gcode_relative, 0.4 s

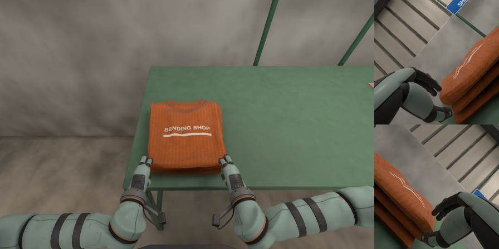R 386 -115 898, 64 8 -76, 76 10 64, 34, tips 13 16 104, 18 62 105, 3 63 106. L 385 122 898, 64 -1 -77, -77 3 -64, 34, tips 12 -16 105, 18 -62 105, 3 -62 105. Base. Head 0 45. Camera 105 0 1433, 66 0 -75, 0 -100 0

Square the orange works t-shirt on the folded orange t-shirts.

T1 G91 G1 X-6.2 Y-32.8 Z25.3 A-1.7 B12.2 C3.1 S33.6
T2 G91 G1 X-8.2 Y31.7 Z25.1 A0.2 B11.9 C-5.4 S33.4
